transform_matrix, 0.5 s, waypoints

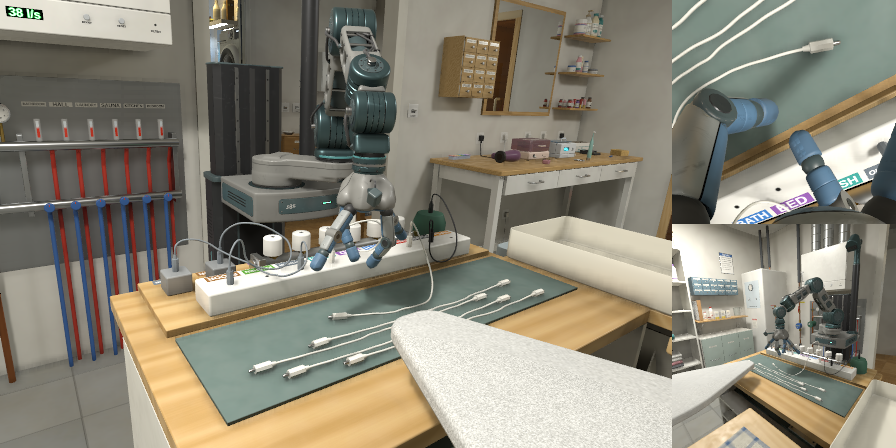R 552 -60 892, 0 0 -100, -97 -25 0, 21, tips 0 -20 158, 124 0 138, 0 20 158, -124 0 138. Base. Camera 1179 -541 1180, -80 53 -28, 54 84 4
matrix: 0.252 -0.968 -0.003 0.552 -0.968 -0.252 -0.001 -0.060 0.000 0.003 -1.000 0.892; gripper: 0.021; thumb: 0.000 -0.020 0.158; index: 0.124 0.000 0.138; middle: 0.000 0.020 0.158; ring: -0.124 0.000 0.138
base: 0.000 0.000 0.000

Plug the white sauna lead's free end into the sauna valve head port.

matrix: -0.314 -0.949 0.003 0.582 -0.949 0.314 0.000 -0.117 -0.001 -0.002 -1.000 0.833; ring: -0.124 0.000 0.139
